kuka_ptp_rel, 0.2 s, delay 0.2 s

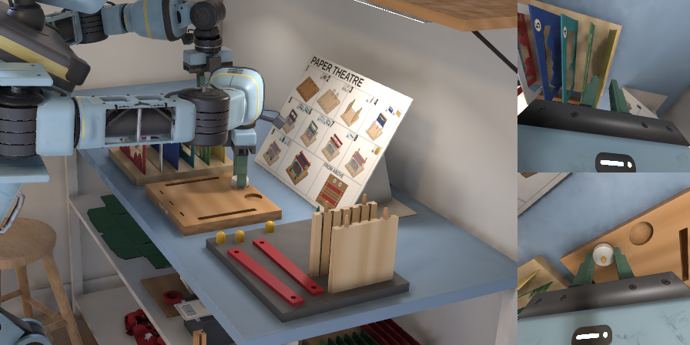R joints 116 -1 -93 60 87 -85 72, 579 35 824, 0 0 -100, -19 -98 0, 35. L joints 122 44 -83 83 90 -97 -47, 590 291 932, 1 0 -100, 100 7 1, 22. Torso joints 356. Base. Camera -74 -1633 1535, 36 86 -36, 93 -37 3

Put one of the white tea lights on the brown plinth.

R: PTP_REL {A1 -0.24, A2 -0.01, A3 -0.07, A4 -0.07, A5 -0.17, A6 0.18, A7 -0.04}
R: GRIP(29.9)
